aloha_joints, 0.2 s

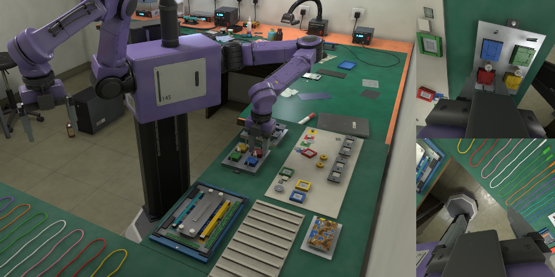R joints 165 -15 -51 105 49 -93 -26, 365 -459 1090, 0 0 -100, 0 -100 0, 94. L joints 106 58 69 131 -60 -94 43, 379 174 836, 0 0 -100, -83 -55 0, 40. Torso joints 654. Base. Camera 1260 -489 1563, -75 40 -53, 47 88 -1
[1.848, 1.005, 1.205, 2.278, -1.049, -1.643, 0.752, 0.43, 2.882, -0.256, -0.893, 1.827, 0.857, -1.627, -0.460, 1.00, 0.654, 0.000, 0.000, 0.000]

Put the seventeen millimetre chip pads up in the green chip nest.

[1.915, 1.069, 1.252, 2.286, -0.920, -1.744, 0.675, 0.43, 2.884, -0.257, -0.894, 1.826, 0.857, -1.630, -0.458, 1.00, 0.653, 0.000, 0.000, 0.000]
